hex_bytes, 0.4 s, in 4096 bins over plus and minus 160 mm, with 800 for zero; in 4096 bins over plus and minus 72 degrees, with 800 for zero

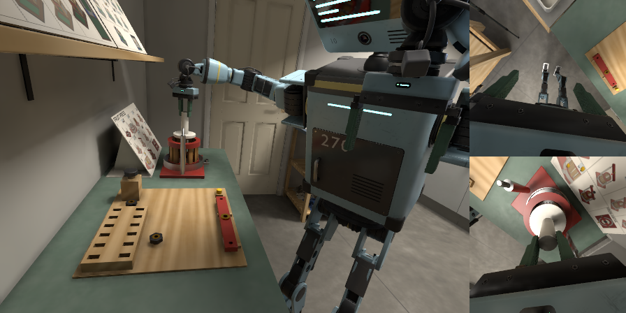R -216 222 1162, 0 100 -1, -93 0 37, 33. L 258 110 382, 0 100 0, -69 0 72, 110. Base. Camera 494, 3 34 94, 100 -8 0

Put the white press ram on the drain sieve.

8188038C78017FB7FAFFF800800800800800800000800800800
